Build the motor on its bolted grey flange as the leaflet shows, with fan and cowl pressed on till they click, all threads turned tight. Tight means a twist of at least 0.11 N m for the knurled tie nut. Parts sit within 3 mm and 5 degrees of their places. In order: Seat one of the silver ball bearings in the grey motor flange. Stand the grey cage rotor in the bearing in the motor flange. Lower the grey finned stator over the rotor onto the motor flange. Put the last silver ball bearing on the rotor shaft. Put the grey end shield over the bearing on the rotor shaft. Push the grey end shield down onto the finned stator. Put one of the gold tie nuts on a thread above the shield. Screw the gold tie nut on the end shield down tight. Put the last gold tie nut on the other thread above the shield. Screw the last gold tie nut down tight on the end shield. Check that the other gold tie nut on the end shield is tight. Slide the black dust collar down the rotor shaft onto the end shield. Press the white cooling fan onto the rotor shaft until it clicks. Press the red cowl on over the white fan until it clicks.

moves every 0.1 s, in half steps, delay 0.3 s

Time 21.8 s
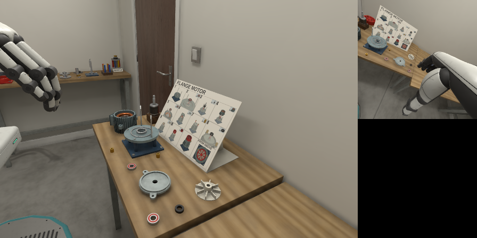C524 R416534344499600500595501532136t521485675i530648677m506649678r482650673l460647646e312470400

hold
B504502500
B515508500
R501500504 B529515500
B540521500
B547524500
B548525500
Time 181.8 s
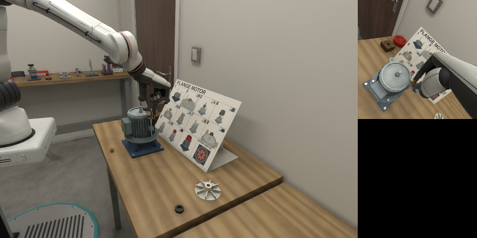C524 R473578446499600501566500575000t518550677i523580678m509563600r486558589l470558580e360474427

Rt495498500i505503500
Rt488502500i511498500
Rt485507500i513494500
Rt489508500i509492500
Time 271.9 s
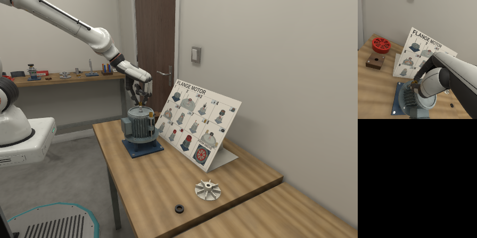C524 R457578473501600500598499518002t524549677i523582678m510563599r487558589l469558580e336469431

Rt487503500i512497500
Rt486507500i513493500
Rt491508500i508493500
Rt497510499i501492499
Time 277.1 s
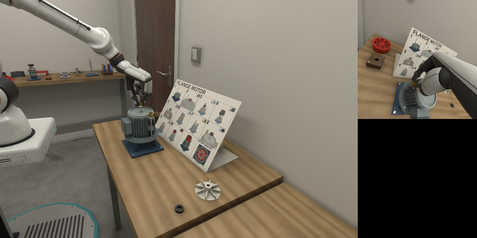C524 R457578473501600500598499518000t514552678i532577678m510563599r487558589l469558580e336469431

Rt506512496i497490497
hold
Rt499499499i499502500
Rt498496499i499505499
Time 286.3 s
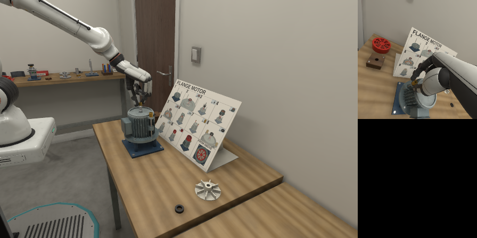C524 R456578473501600500598499517000t511550678i536577678m510563599r487558589l469558580e336469431

Rt507508497i496494497
Rt508509497i496494497
Rt508509496i495493496
Rt508510496i495492496
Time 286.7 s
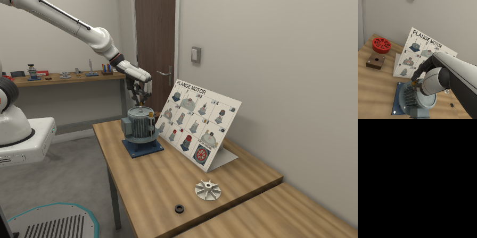C524 R457578473501600500598499518000t513552678i533577678m510563599r487558589l469558580e336469431

Rt507511496i495491496
Rt506512496
Rt505512496i499490497
Rt500499499i499502500
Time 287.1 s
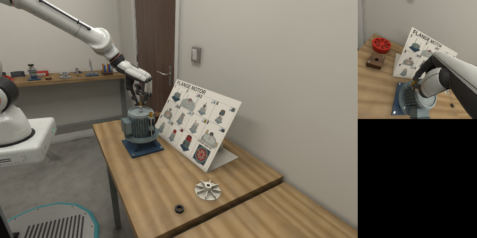C524 R457578473501600500598499518001t520550677i526581678m510563599r487558589l469558580e336469431

Rt499496499i499505500
Rt497496500
Rt492498500i505502500
Rt487502500i511498500
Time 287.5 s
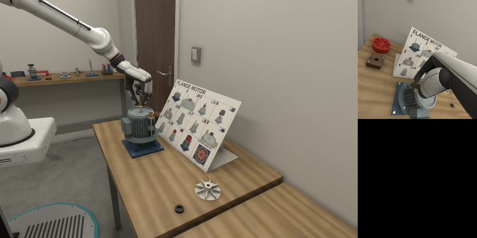C524 R457578473501600500598499518003t524549676i523583678m510563599r487558589l469558580e336469431

Rt485507500i513494500
Rt489508500i509493500
Rt497509499i502492499
Rt505510499i497491498
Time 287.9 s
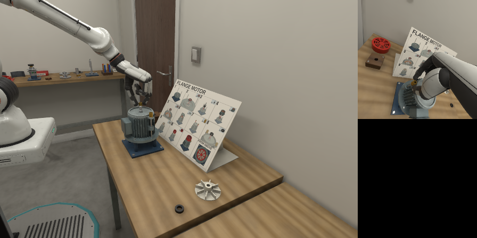C524 R457578473501600500598499518005t513547676i531584678m510563599r487558589l469558580e336469431

Rt509511498i495489497
Rt510506500i496493498
Ri496493498
Rt509505499i496493497
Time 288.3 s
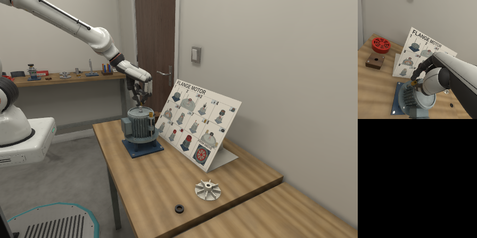C524 R457577473501600500598499518000t509557676i535577678m510563599r487558589l469558580e336469431

Rt510506498i496493497
Rt511506497i496493496
Rt511507497i495492496
Rt511508497
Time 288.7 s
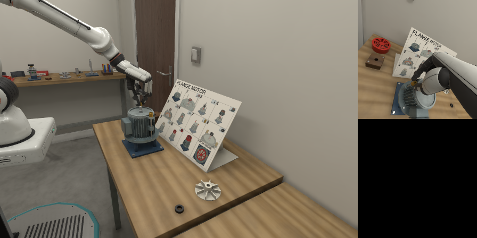C524 R457577473501600500598499518000t511555677i532578678m510563599r487558589l469558580e336469431

Ri496490496
Rt509510497
Rt505510497i499490497
Rt502503498i500497498
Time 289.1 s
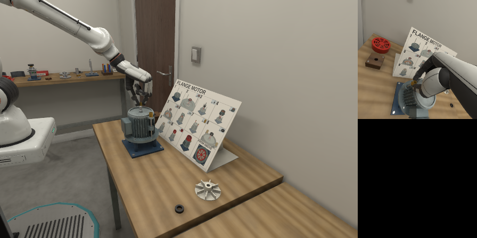C524 R457578473501600500598499518000t517551676i526581678m510563599r487558589l469558580e336469431

Rt501496500i501504500
Rt501495500i501505500
Ri500504500
hold
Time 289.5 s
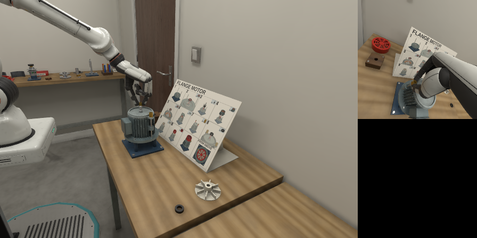C524 R457578473501600500598499518001t519550676i523582678m510563599r487558589l469558580e336469431

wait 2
Rm500500501
Ri499500501m499498505r499500503l500498503
Rt501500501m499498506r499498504l501498504
Ri499500500m499499505r500499504l501498504
R499500498t501500500
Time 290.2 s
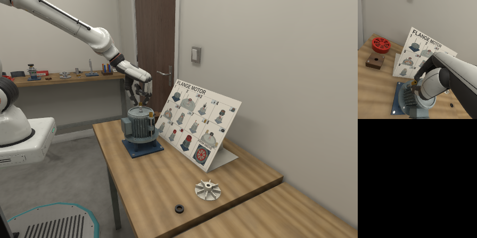C524 R457578473501600500598499518008t520546676i523587677m510563599r487558589l469558580e336469431

R499502498m500501501r500500501
hold
hold
R498498501
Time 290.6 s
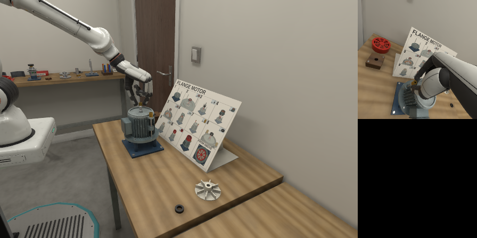C524 R457578473501600500598499518007t521546677i522587678m509561605r486557593l470555584e336469431

hold
Rt500502500i500498500
Rt500504500i500496500
Rt500504500
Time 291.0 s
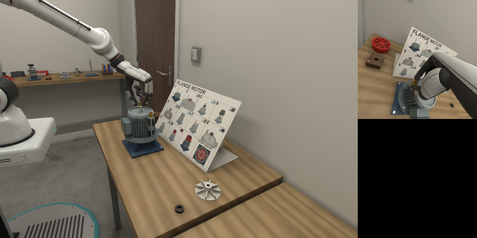C524 R457578473501600500598499518007t521546676i522587678m509562605r486557593l470555584e336469431

Rt500504500i500496500
Rt500499500i500496500
Rt500502499i500498499
Rt500506498i501495498m500500497r500501498l500501498
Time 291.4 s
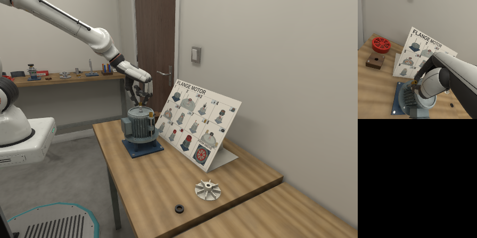C524 R457578473501600500598499518003t522549677i522584678m509562605r486557593l470555584e336469431

Rt501510497i502492497m500499495r500500496l501500496
Rm500500495r500500496l501501496
R499498498m500500495r500500496l501501496
Rm500500495r500500496l501501496
Rm500500496r500501496
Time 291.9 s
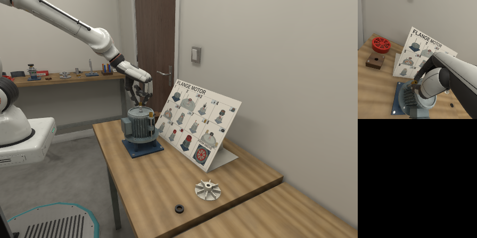C524 R457578473501600500598499518001t522550676i523582678m509562603r486557591l470556582e336469431

Rm500500496r500501496l500501497
Rm500500496r500501496l500501497
hold
Rm500500496r499501497l500501497
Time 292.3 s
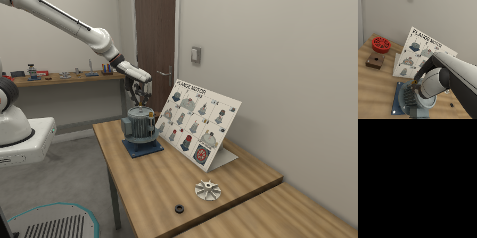C524 R457578473501600500598499518001t522550676i523582678m509562597r486557586l470557577e336469431

hold
Rm500501497r499502498l500501498
hold
hold
